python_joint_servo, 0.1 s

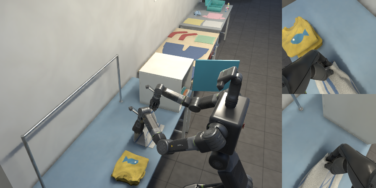R joints 47 12 -17 65 18 -93 95, 623 -205 159, 17 59 -79, 23 -80 -56, 0, tips 15 40 125, 22 51 126, 3 48 126, -12 47 122, -27 49 109. L joints 51 3 -39 66 20 -95 129, 599 41 159, 28 -55 -78, -8 -83 56, 0, tips 15 -39 125, 22 -53 126, 3 -51 127, -13 -47 122, -28 -49 109. Torso joints 394. Base. Camera -109 1195 1439, 41 -71 -58, -87 -49 -2
right.servo_j([0.823, 0.206, -0.300, 1.135, 0.319, -1.618, 1.664])
right.gripper.move(0.000)
right.move_thumb(0.015, 0.040, 0.125)
right.move_index(0.022, 0.051, 0.126)
right.move_middle(0.003, 0.048, 0.126)
right.move_ring(-0.012, 0.047, 0.122)
right.move_little(-0.027, 0.049, 0.109)
left.servo_j([0.887, 0.045, -0.684, 1.156, 0.357, -1.657, 2.255])
left.gripper.move(0.000)
left.move_thumb(0.015, -0.039, 0.125)
left.move_index(0.022, -0.053, 0.126)
left.move_middle(0.003, -0.051, 0.127)
left.move_ring(-0.013, -0.047, 0.122)
left.move_little(-0.028, -0.049, 0.109)
torso.move(0.394)
base.move(0.000, 0.000, 0.000)

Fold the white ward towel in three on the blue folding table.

right.servo_j([0.825, 0.209, -0.299, 1.132, 0.318, -1.618, 1.662])
right.move_thumb(0.022, 0.085, 0.096)
right.move_index(0.017, 0.023, 0.111)
right.move_middle(0.005, 0.035, 0.118)
left.servo_j([0.888, 0.048, -0.683, 1.155, 0.356, -1.659, 2.255])
left.move_thumb(0.022, -0.085, 0.096)
left.move_index(0.017, -0.023, 0.110)
left.move_middle(0.006, -0.035, 0.117)
